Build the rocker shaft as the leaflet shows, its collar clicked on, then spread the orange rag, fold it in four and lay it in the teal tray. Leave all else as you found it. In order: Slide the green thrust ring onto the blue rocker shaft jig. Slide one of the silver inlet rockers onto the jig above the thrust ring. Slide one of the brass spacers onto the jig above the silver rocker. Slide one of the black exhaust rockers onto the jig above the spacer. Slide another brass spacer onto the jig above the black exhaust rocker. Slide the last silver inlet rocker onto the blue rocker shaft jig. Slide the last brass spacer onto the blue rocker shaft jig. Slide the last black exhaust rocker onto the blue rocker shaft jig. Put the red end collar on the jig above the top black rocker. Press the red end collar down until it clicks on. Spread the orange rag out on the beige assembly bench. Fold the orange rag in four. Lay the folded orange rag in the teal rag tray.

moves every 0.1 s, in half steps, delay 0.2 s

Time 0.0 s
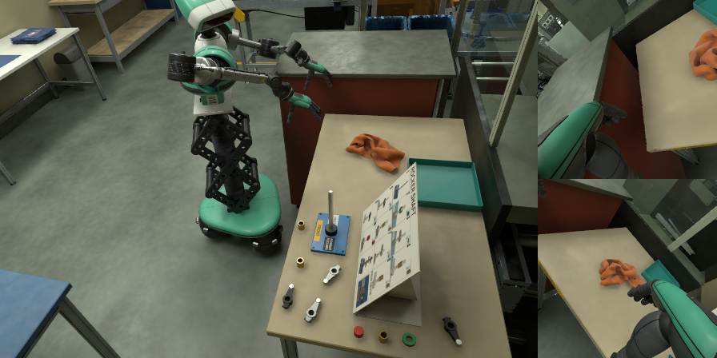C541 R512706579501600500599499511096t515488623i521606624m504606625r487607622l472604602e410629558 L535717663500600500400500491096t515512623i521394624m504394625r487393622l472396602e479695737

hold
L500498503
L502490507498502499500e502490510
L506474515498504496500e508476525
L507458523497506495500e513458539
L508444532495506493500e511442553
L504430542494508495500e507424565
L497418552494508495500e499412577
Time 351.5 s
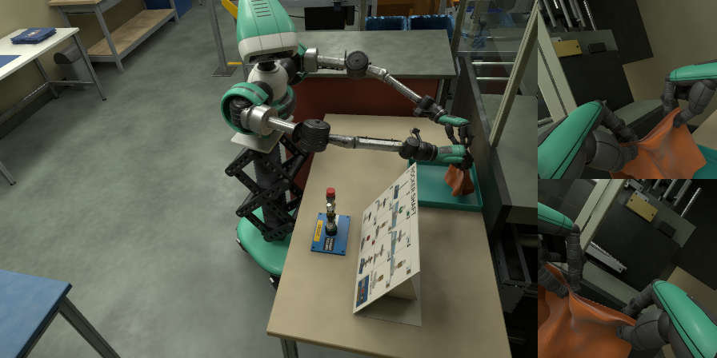C541 R649726510560580499578441479001t515534626i523550626m508550626r490543556l478541551e518684517 L655727533516574434437559550000t515463624i523449626m506447625r490457556l478458551e575681632

hold
L499498502
hold
hold
hold
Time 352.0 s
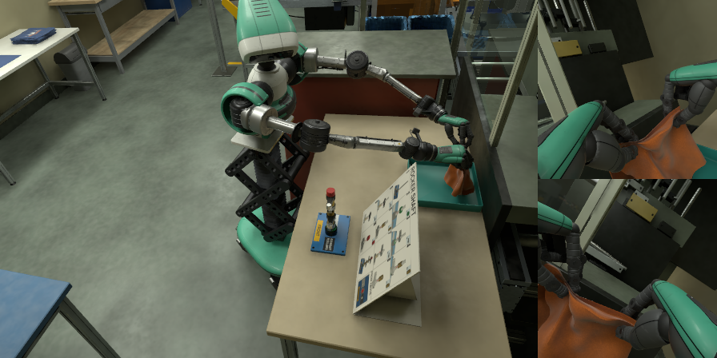C541 R649726510560580499578441479001t515534626i523550626m508550626r490543556l478541551e518684517 L655726533516574434437559550000t515463624i523449626m506447625r490457556l478458551e575681632

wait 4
L500498500
hold
hold
B504501500
B511502500
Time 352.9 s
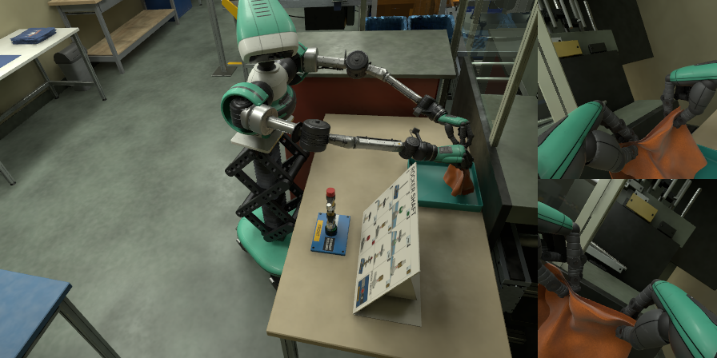C541 R649726510560580499578441479001t515534626i523550626m508550626r490543556l478541551e518684517 L655726533516574434437559550000t515463624i523449626m506447625r490457556l478458551e575681632

B517504500
B518504500
B513503500
hold
hold
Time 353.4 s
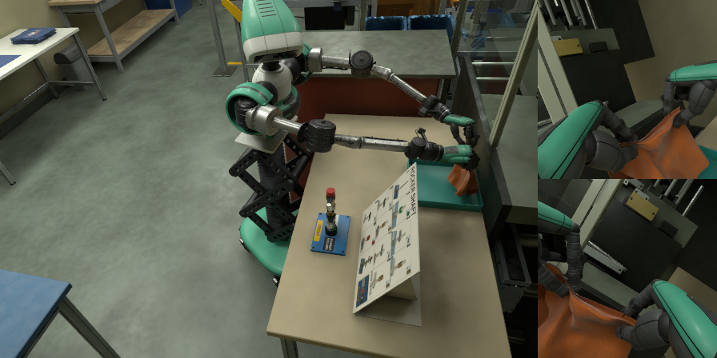C541 R655727508560580499578441479001t515534626i523550626m508550626r490543556l478541551e524684515 L661726532516574435437559550000t515463624i523449626m506447625r490457556l478458551e581681631

hold
hold
hold
hold
hold
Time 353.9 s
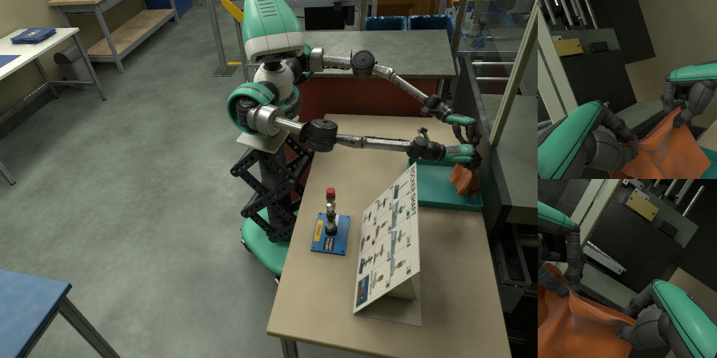C541 R655726508560580498578441479001t515534626i523550626m508550626r490543556l478541551e525684515 L661726532517574434437559550000t515463624i523449626m506447625r490457556l478458551e582681631

hold
hold
hold
hold
hold
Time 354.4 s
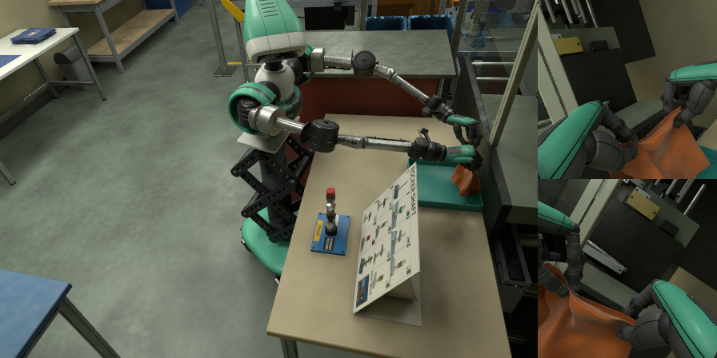C541 R656726508560580498578441479001t515534626i523550626m508550626r490543556l478541551e525684515 L662726532516574434437559550000t515463624i523449626m506447625r490457556l478458551e582681631

hold
hold
hold
hold
hold
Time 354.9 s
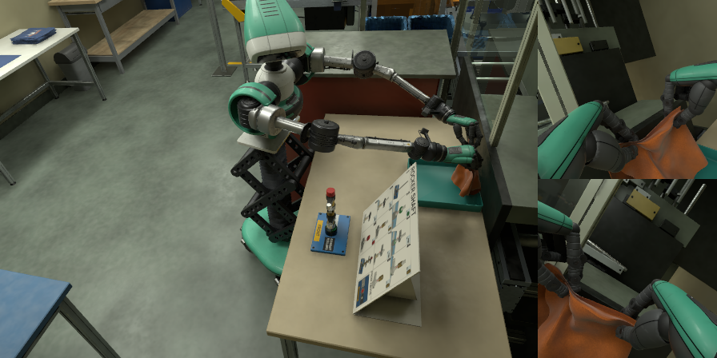C541 R656726508560580499578441479001t515534626i523550626m508550626r490543556l478541551e525684515 L662726532516574434437559550000t515463624i523449626m506447625r490457556l478458551e582681631

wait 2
R507512498 L507508498
R513524497 L514518496
R510532498 L511524496
R503530500 L503522500
R487528503 L489520504e505512525
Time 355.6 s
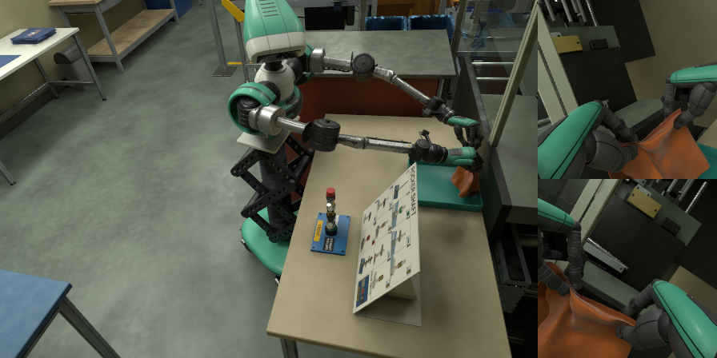C541 R657729508560580499578441479001t515534626i523550626m508550626r490543556l478541551e527686518 L663728531516574434437559550000t515463624i523449626m506447625r490457556l478458551e580683627

R475518508500500500500 L475514508e518504554
R462508508500500503500 L463508511502500501500e523504573
R454502512501500506500 L452504512505500504500e520512580
R447502514504500508500 L446504513505500507500
R446500516504500511500 L444500511507500508500
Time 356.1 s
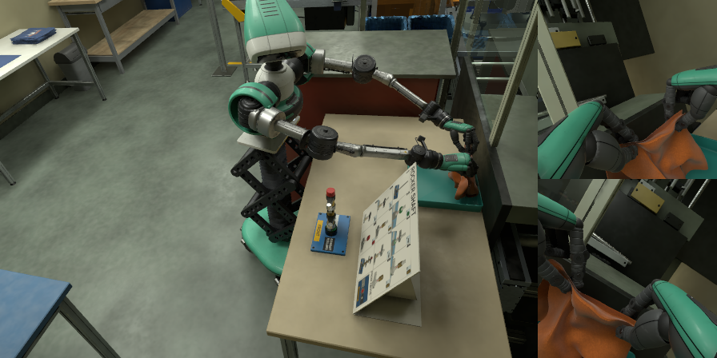C541 R653735509559581499579442479001t515534626i523550626m508550626r490543556l478541551e523691513 L660733532516574435436558550000t515463624i523449626m506447625r490457556l478458551e582687634

R447504514504498514500 L446504513508502512500e502518551
R449508512505498517500 L449506512508502512500e501510540
R453512511505500517500 L453510511508502512500e500506531
R461510510504500514500 L460510508507500511500e500502523
R477506507502500510500 L475506505505500507500e500498513
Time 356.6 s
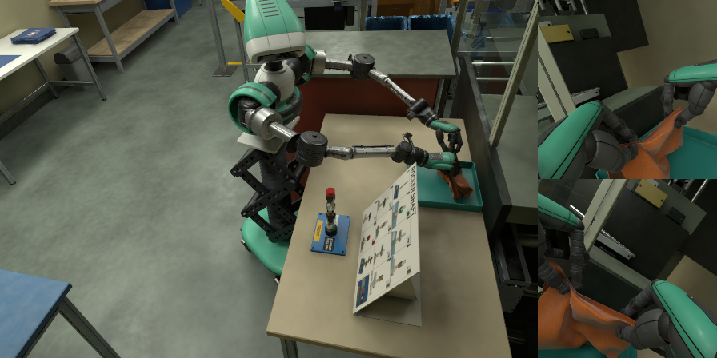C541 R639736512551586501584450478001t515534626i523550626m508550626r490543556l478541551e513686501 L646734536510580440432549554000t515463624i523449626m506447625r490457556l478458551e584693650

Rt502524491 Le500498503
R497502500
hold
hold
hold
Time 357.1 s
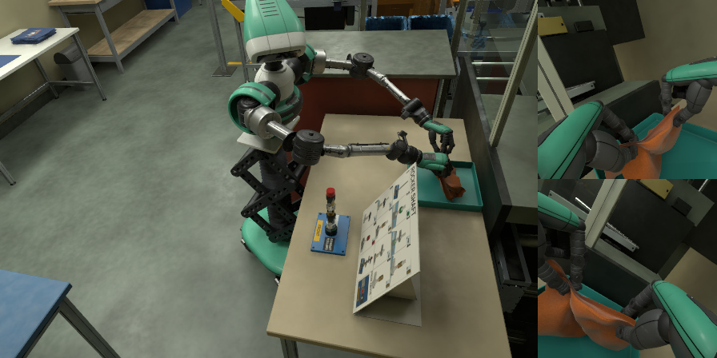C541 R634738514545589502587456477001t515534626i523550626m508550626r490543556l478541551e511682498 L640736537506582443430544556000t515463624i523449626m506447625r490457556l478458551e584693654

R506478499498498496500 L506480499497500497500
R515458497498498490500 L513462497493500492500
R532454492497500487500 L526458493488494483500
R544464490496500486500 L540468489485486477500
R557476487496500486500 L554482487484482479500
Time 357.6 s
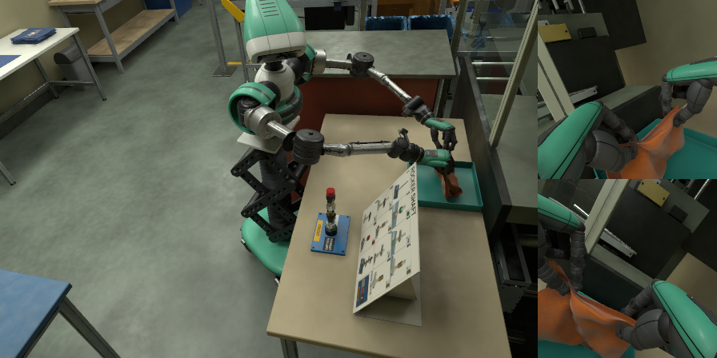C541 R636732513549587502585452478001t515534626i523550626m508550626r490543556l478541551e511681498 L642731536510580441432549554000t515463624i523449626m506447625r490457556l478458551e584692654

R562488484496500486500 L563492486484482479500
R561498485497500487500 L561500485488484480500
R555504486498500490500 L555508486490486484500
R546512488 L544512490
R533518491 L532520492498496496500
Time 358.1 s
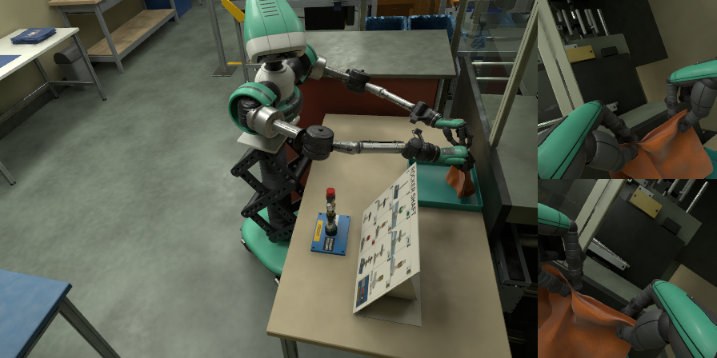C541 R652728509558581500579443480001t515534626i523550626m508550626r490543556l478541551e520685508 L658727532532568434436567538000t515463624i523449626m506447625r490457556l478458551e579707644

R515522497500502497500 L515520497
R496526502 L494526501
R473528504500500500500 L473522504
R461518507 L460516508
R456512510500500503500e457512442 L456516513502500501500
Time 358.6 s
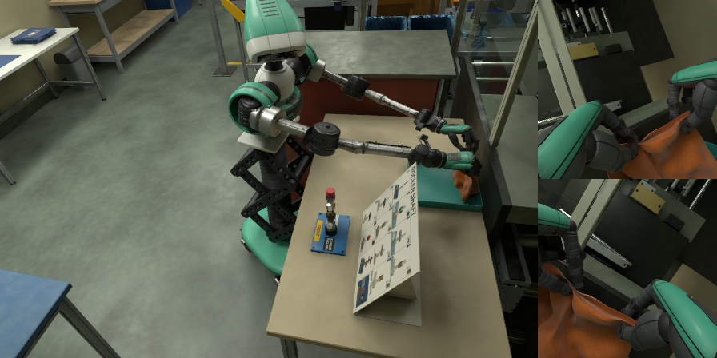C541 R656734508560580499578441480001t515534626i523550626m508550626r490543556l478541551e527691519 L662733531535566434437569535000t515463624i523449626m506447625r490457556l478458551e576709635

R457514512501500506500e465502454 L457518512502500504500
R461518513502500507500e474494466 L461522510502500507500
R467520509504500508500e479490475 L465522508502500507500
R479512504502500507500e489492486 L478514505
L492506501502500501500
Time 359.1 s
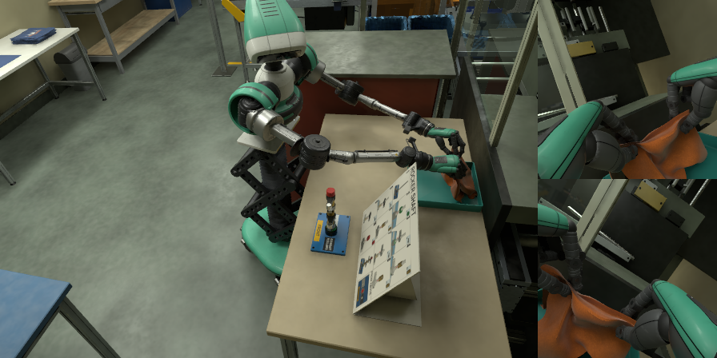C541 R645739511557582499580444479001t515534626i523550626m508550626r490543556l478541551e517694506 L651738534534568435434567536000t515463624i523449626m506447625r490457556l478458551e571720643

R499500502
hold
hold
hold
hold
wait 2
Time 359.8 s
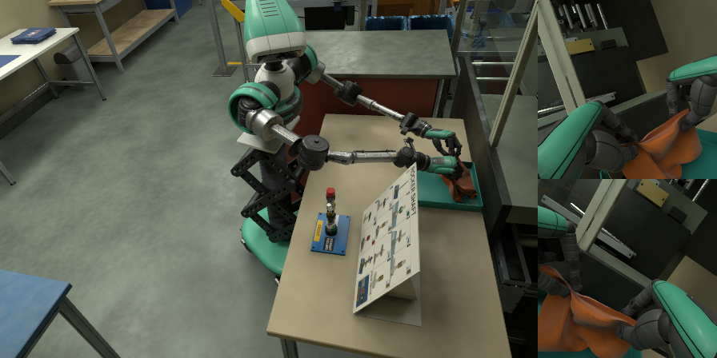C541 R643740511555584500582447479001t515534626i523550626m508550626r490543556l478541551e515693504 L649739535533569436434566536000t515463624i523449626m506447625r490457556l478458551e571721645

hold
R488506506504498514500 L487502503507506511500
R475512508510498526500 L475510505512510523500
R468514508510500532500 L471516510517512529500e548422533
R467520506509500533500 L467520509519514531500e545416524
R465522508509500530500 L470524512519514531500e536422513
R462528508509500528500 L468532510518512532500e526434503
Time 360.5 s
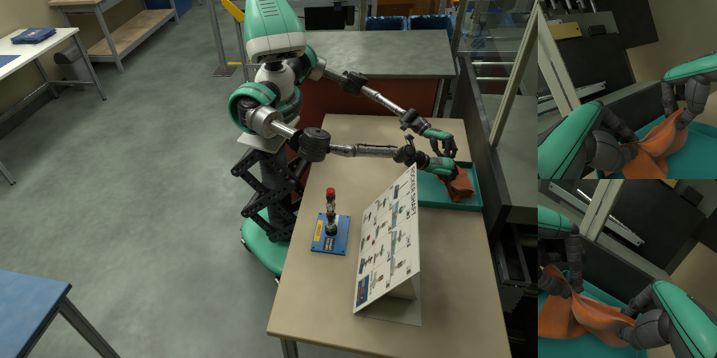C541 R638743513539592505590463477001t515534626i523550626m508550626r490543556l478541551e517684504 L644742536517579441428551546000t515463624i523449626m506447625r490457556l478458551e577712650

R464532509507500523500 L470532509516512531500
R465532508506500521500 L470532509516510528500
R467528509505500519500 L469530506515508525500
R470526509505500517500e498498499 L469530506517506524500
R472524509504500514500 L472524506515504520500
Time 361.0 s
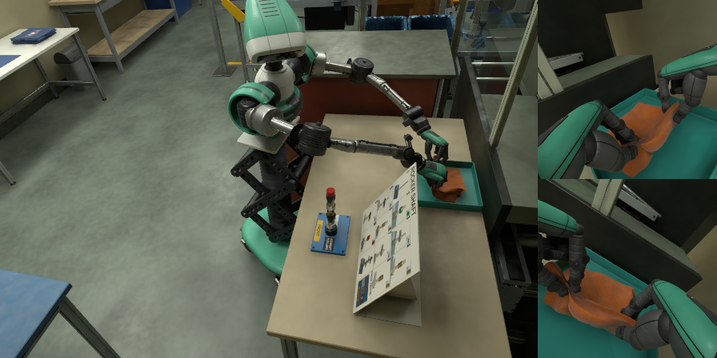C541 R628751515519598512596485475001t515534626i523550625m508550626r490543556l478541551e517678504 L635751539490588453423523560000t515463624i523449626m506447625r490457556l478458551e583698650

R474520507503500513500 L472520506513504516500
R472520506503500513500 L472520506511502512500
R475514505502500510500 L475516505510500510500
R485508503 L486508504
R494504501500500503500
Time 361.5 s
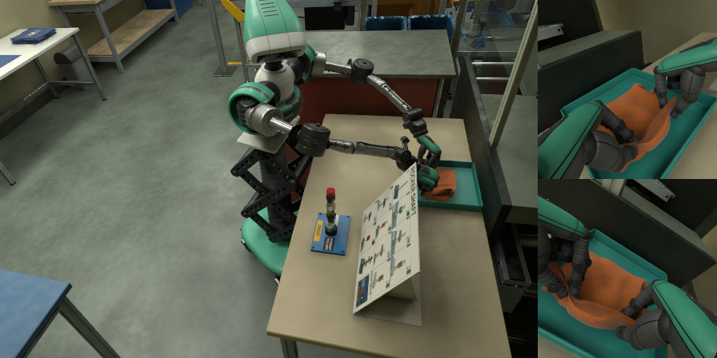C541 R621757517507599515597497475001t515534626i523549625m508550626r490543556l478541551e516678503 L627757541475590464423504564000t515463624i523449626m506447625r490457556l478458551e583697648

hold
L500502500
hold
R498502499
Rt501517494i499495498m498496497r500499502l500500501 L500500500t501487496i499505498m500502498r500501502l500501501
R500502500t500503497i501508500m498508499r500496504l501499505 Lt500501499i501490501m500492500r500502506l501501503
Rt500492499i501517501m499518500r500498508l501498507 Lt500511500i501483500m500485501l501503506
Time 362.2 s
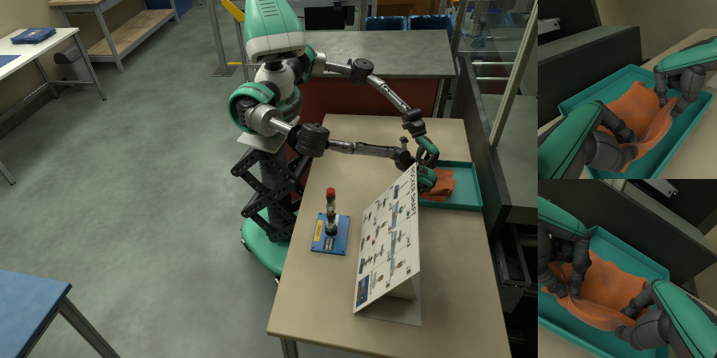C541 R619758517505599515597499475001t515534626i523549625m508550626r490543556l478541551e515678502 L626758541474590465423502564000t515463624i523449626m506447625r490457556l478458551e583697648

Rt500489499i500518500m499518500r500499505l500499504 Lt500513500i500482500m500485501r500501507l500502505
Rt500489500i499513499 Lt500511500i500485498m500491500l500501503
Rt500495500i499505499r500500502l500500502 Li500494499m500497500r500501503l500500502
Rt500499500m500501500 Lt500501500
Rr500500502 Li500501500r500500501l501500502
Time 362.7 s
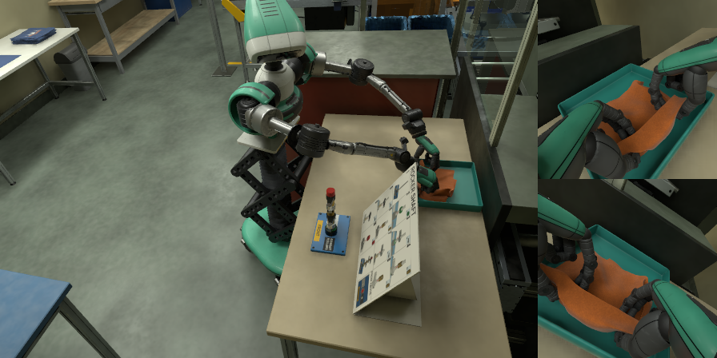C541 R619758517505599515597499475028t515525624i524568625m506569625r490540563l478540557e516679502 L626758541473590465423502564028t515475624i524432626m506431625r490459564l478461557e583697648

R500498500r500500502l500500501 L501498498
hold
R501498498i500501500
R503496500t500504500i500499500m500498500r500500499 L500498500
Rt500509499i500496500m500496499r500500497l501500498 L502496501
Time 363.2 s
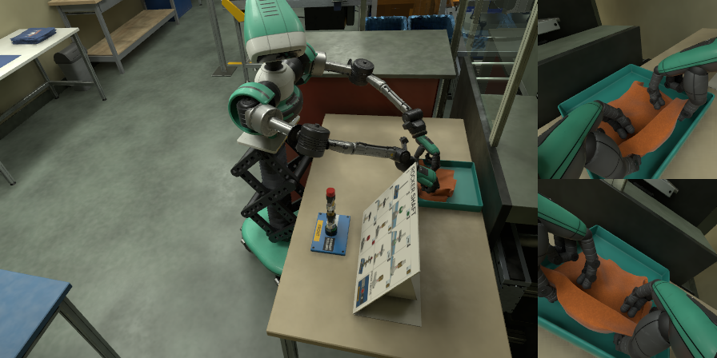C541 R619758517505599515597499475031t515524624i523569625m506570625r490540566l478540559e516679502 L626758541473590465423502564030t515476624i524430626m506430625r490460566l479461559e583697648

R500496500t500510498i500495499m500495498 L502494501
R500494500t500506498m500496499r500500497l501501497
R501494498t500492501i500503500m500503501r500500502l500500502 L501496498
R503494500i500504501r500500502l500499503 L501494498
R502494501i500504501m500505501r500500502 L501492498t500502500i500498500m500498500
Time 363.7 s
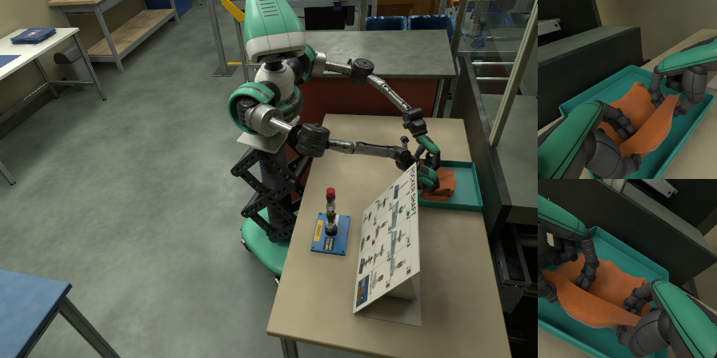C541 R620757517505599515597499475016t515534622i523565624m506565624r490540563l479540557e516678502 L626757541473590465423502564030t515476624i524430626m506430625r490460566l479461559e583697648

R499482502t500493501i500506501m500507501r500500501 L499482502t500505500i500495500m500495500
R494468501m500505500 L496468502
R487458503t500496500 L487458503e507474516
R483458505m500501500 L481458505e508472519
R478460505 L477458507
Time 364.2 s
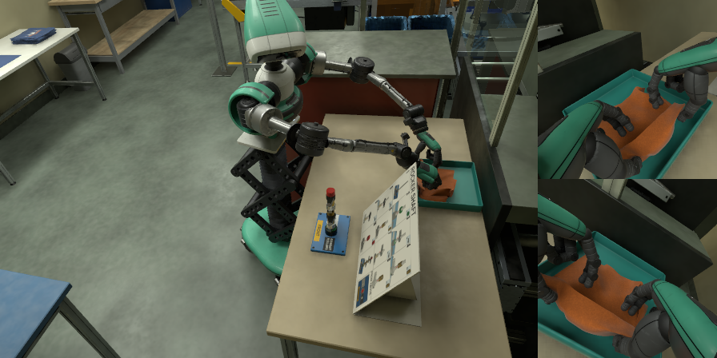C541 R620752517505599515597499475038t515521625i523573626m506574625r490540566l479539560e515677501 L626752541474590465423502564039t515480624i524426626m506426625r490460566l479461559e583695649

R474460507t500499500i500501500m500501500e477466484 L474458507t500502500i500499500m500498500
R469452506500500497500t500495500i500505500m500505500e468462479 L470454509498502499500t500505500i500495500m500495500
R464442507e462460477 L467444512497502497500
R456432500499500494500e449460471 L461432520495500496500
R450426498499500492500e440462469 L456424526495500493500e502480530
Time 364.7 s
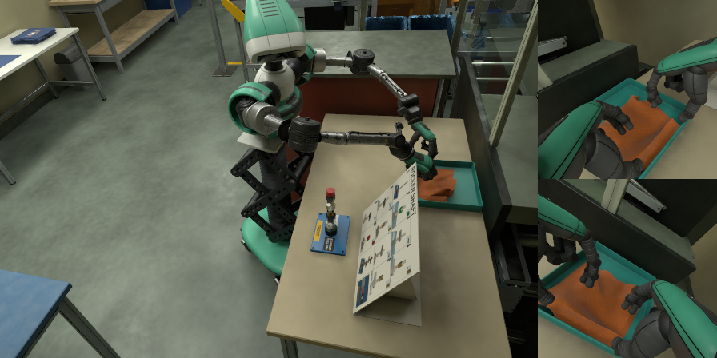C541 R613740519507599514597497475046t515517624i523577626m506577625r490540566l479539560e509668497 L619741543474590465423503564046t515484624i524422626m506422625r490460566l479461559e585689655

R448420497498500490500e434466470 L455420530493500492500e496470553
R450422495498500490500e435472476 L458422530492502494500e494468552
R458430497498500493500e444478480 L466428526494502495500e494472542
R470440499499498494500e456482488 L473438517495500496500
R483464502500498497500 L485464509
